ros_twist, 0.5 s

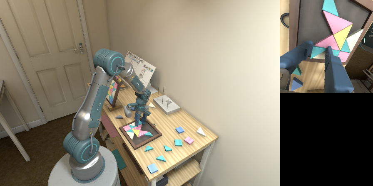R 452 -13 35, -18 8 -98, -91 37 20, 40. Base. Camera -205 -511 840, 68 49 -55, 58 -82 -1

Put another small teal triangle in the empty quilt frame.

twist: {linear: {x: -0.004, y: 0.000, z: -0.002}, angular: {x: 0.00, y: 0.00, z: 0.00}}
gripper: {position: 0.050}
cmd_vel: {linear: {x: 0.000, y: 0.000}, angular: {z: 0.000}}
